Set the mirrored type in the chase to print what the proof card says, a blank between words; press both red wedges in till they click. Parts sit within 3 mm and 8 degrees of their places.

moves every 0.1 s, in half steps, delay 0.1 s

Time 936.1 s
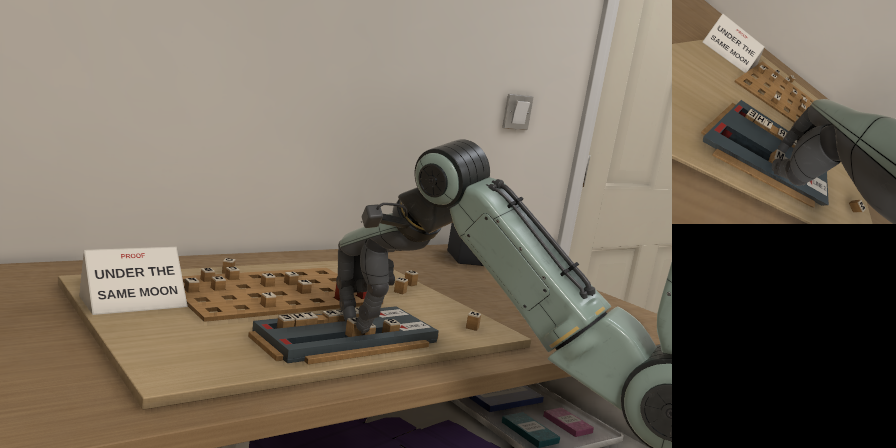C513 R518586486498600502451498587005t520539648i521572650m508554575r486551567e598574419

R509506505
R515504509501500502500
R517502510
R517500510
R515498511
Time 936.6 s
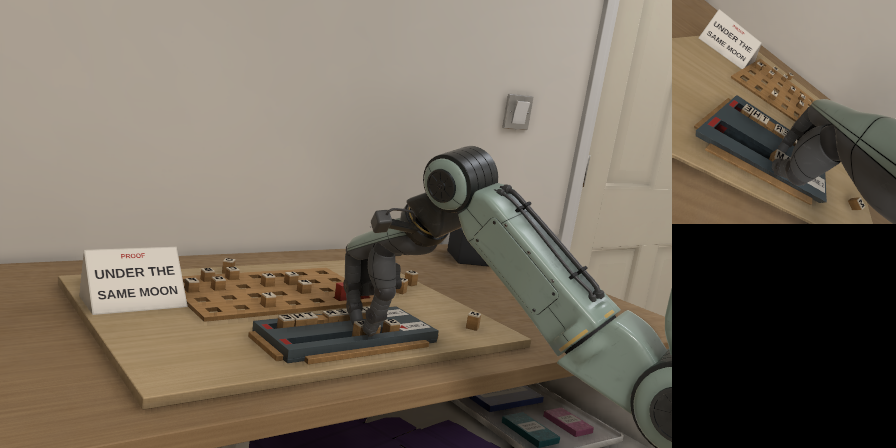C513 R522587488497600502451497587005t520539648i521572650m508554575r486551567e601574417

R515500511
R511500506
hold
R500500500
hold
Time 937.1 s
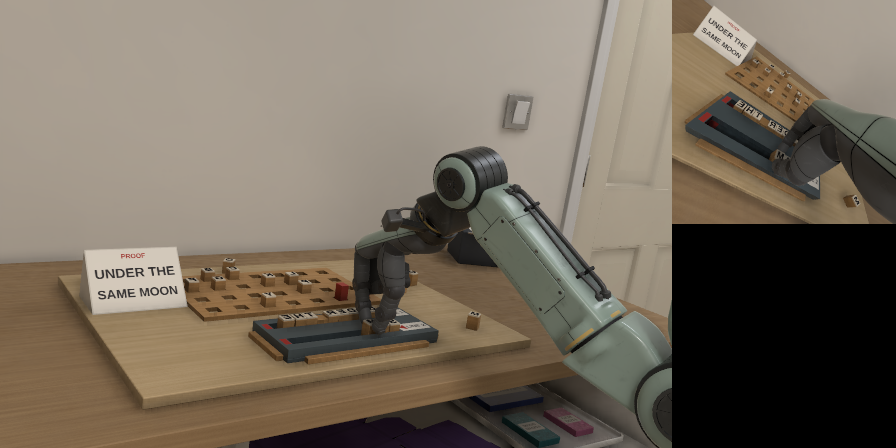C513 R524587489497600502451497587005t520539648i521572650m508554575r486551567e601574417

Rt501506498i501494498
R501500502t500502499i500498499
R503500501t500499500i500501500
R503502501
R503504501t500499500i500501500
R503502501t500499500i500501500
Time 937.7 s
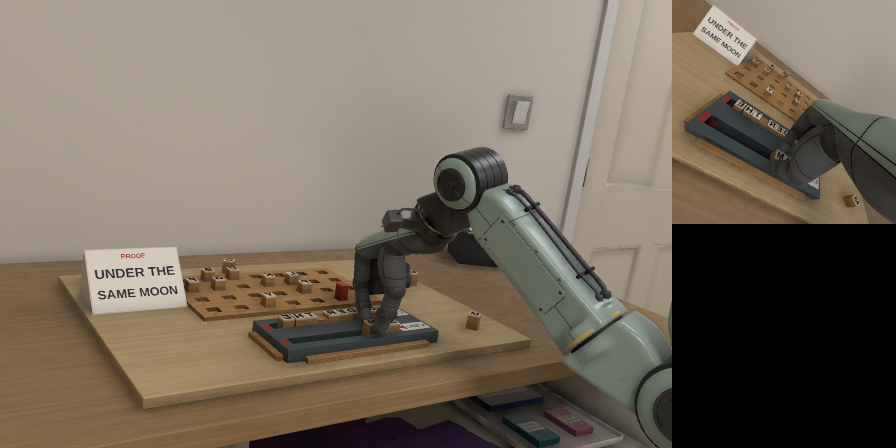C513 R524587490497600502451497587007t519538648i521573650m508554575r486551567e601574417

R501498502t500497500i499503500
R500496500t500494500i499507500m500498503r500499504
R500492500m500500505r500497507
R502478504t500497500m500499509r500497508
R503466512500498500500m500501506r500499507
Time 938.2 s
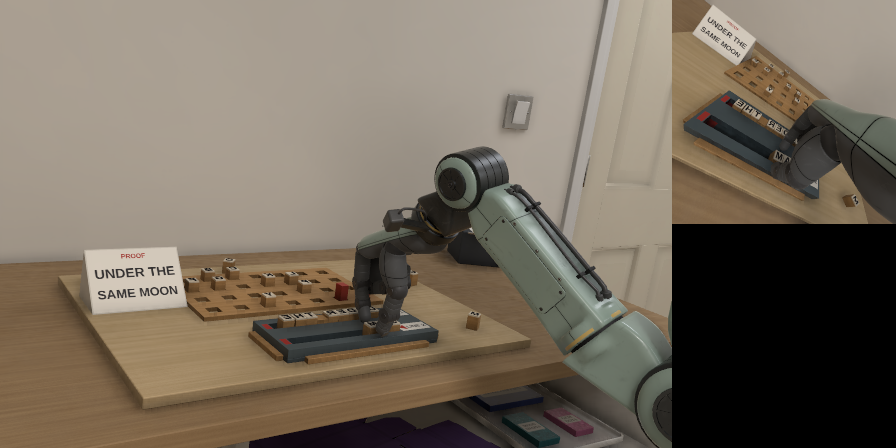C513 R524586490497600502451497587016t519532648i520580650m508553579r486549572e600574418

R511474541499490498500m500500503r500500505
R517490573499482498500m500500503r500500504
R523498592499478498500m500500503
R527500601500476500500
R527500608500474500500m500500503
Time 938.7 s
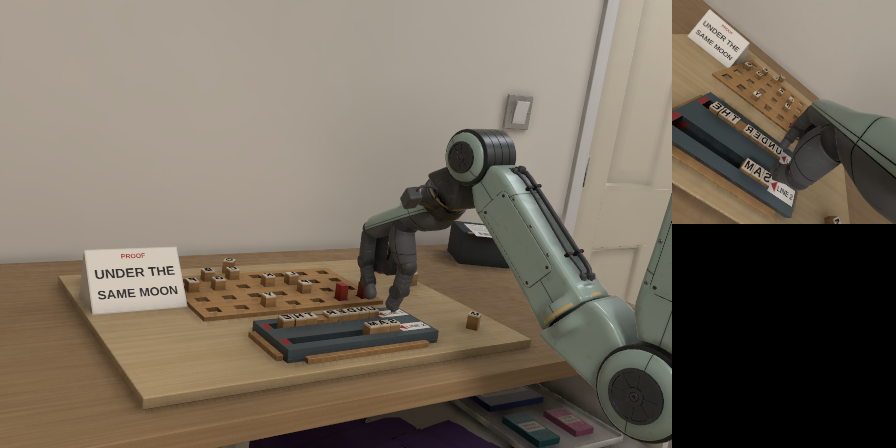C513 R528582506498600501439498579016t519532648i520581650m508553586r487548579e592573429

R528498610501474497500
R529498611501474497500
R527500612500474500500m500500502
R528502610500474500500
R528502605502474499500
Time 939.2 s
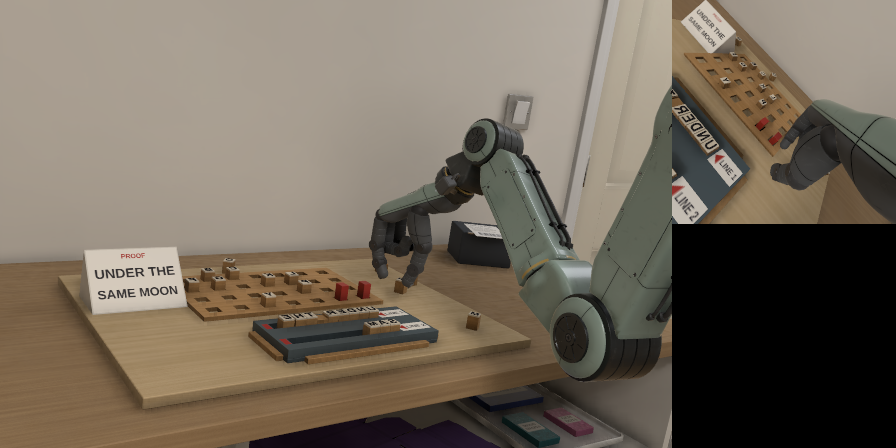C513 R536582537499600499421500561016t519532648i520581650m508553589r487548579e587567455

R523506586502478499500
R513512557502486499500
R506514530502494499500
R502506510502498499500
R500502500
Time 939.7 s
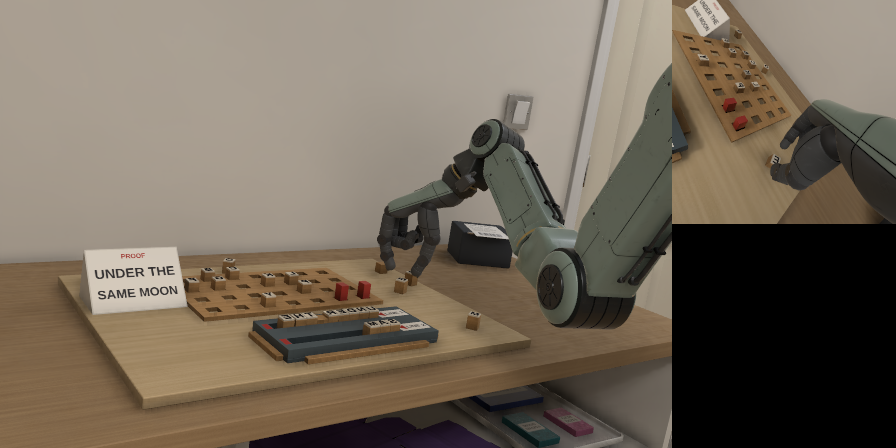C513 R541584554500600499413500549016t519532648i520581650m508553590r487548579e587561468

hold
hold
R500514500t500502500i500496500
R500526500502502499500t500504500i500495500
R500524500i500494500
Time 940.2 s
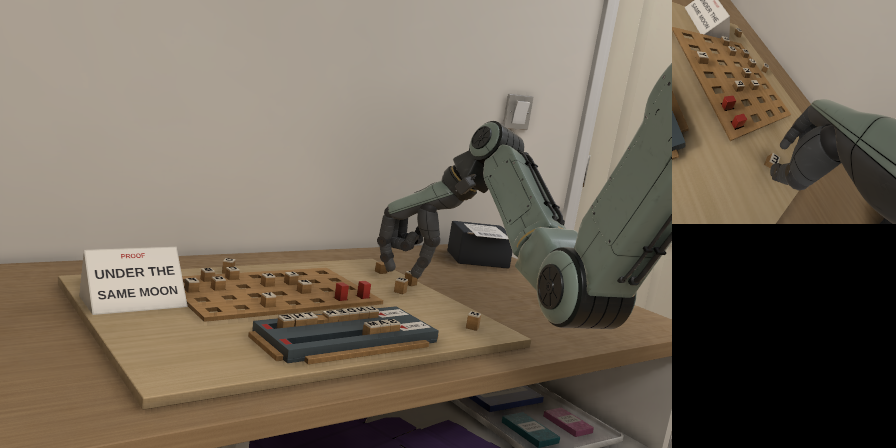C513 R541586554500600500413500549014t519533648i520579650m508553590r487548579e588562466

R500514500t500503500i501494500
R500508500t500503500i501494500
Ri501494500
Rt500503500i501494500
Rt500501500i500497499
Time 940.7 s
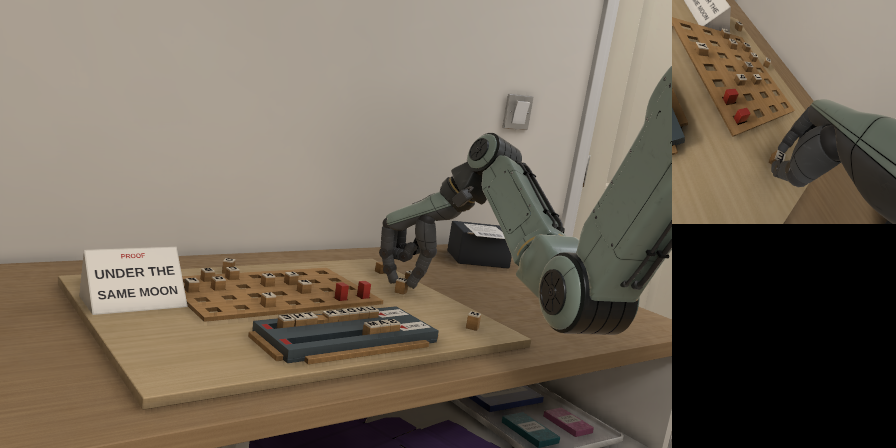C513 R541589554500600501413500549006t519536648i521571651m508553590r487548579e588563465

R499496498t501505499i501495498m500500497r500501498
R498476496t501510497i501492496m500499496r500500496
R495452489500502500500i501491497
R486438456500512500500t501510497i501490497m500500496r500500497
R474440418500520500500m500500496r500500497
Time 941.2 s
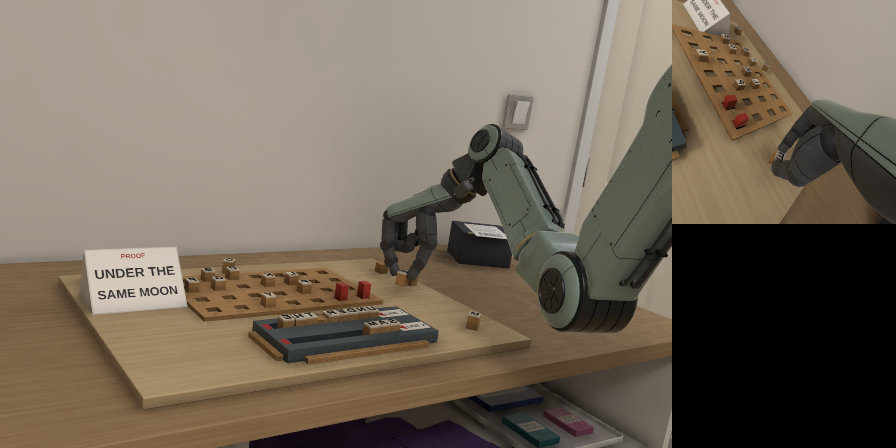C513 R540582552500600501414500551004t519538648i521570650m508552586r487548576e587563464

R464462392498524501500m500500496r500500497
R458486379498526501500m500500496r500501497
R459500374497528499500m500500496r500501497
R460502378497528499500
R463502385498526501500m500500497r500501497
